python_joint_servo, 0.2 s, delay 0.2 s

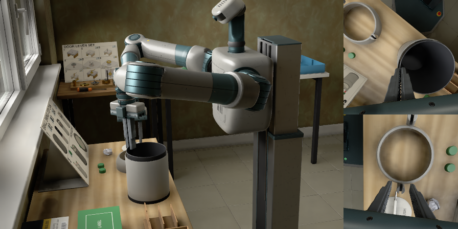R joints 103 45 -119 131 -96 69 -3, 455 -215 65, 0 0 -100, 100 -5 0, 48. L joints 108 27 -103 119 -77 80 -46, 485 84 182, -3 3 -100, -71 70 4, 3. Torso joints 638. Base. Camera 570 1637 804, -15 -94 -31, -99 17 -4
right.servo_j([1.799, 0.787, -2.084, 2.279, -1.680, 1.200, -0.047])
right.gripper.move(0.048)
left.servo_j([1.880, 0.475, -1.805, 2.083, -1.350, 1.393, -0.798])
left.gripper.move(0.003)
torso.move(0.638)
base.move(0.000, 0.000, 0.000)

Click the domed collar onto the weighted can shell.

right.servo_j([1.803, 0.789, -2.082, 2.280, -1.673, 1.202, -0.051])
right.gripper.move(0.000)
left.servo_j([1.882, 0.474, -1.804, 2.080, -1.345, 1.395, -0.794])
left.gripper.move(0.040)
